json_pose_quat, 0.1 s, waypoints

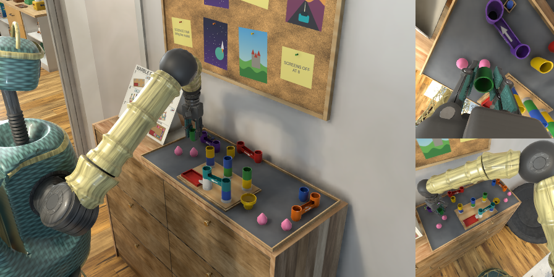R 793 84 119, 1 0 -100, 36 -93 0, 34. Base. Camera -244 -1204 1026, 57 66 -49, 75 -67 -3
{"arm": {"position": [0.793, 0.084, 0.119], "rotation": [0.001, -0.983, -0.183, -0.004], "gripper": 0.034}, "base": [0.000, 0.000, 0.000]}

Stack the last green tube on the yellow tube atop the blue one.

{"arm": {"position": [0.779, 0.022, 0.156], "rotation": [-0.002, -0.999, -0.038, 0.000], "gripper": 0.024}}
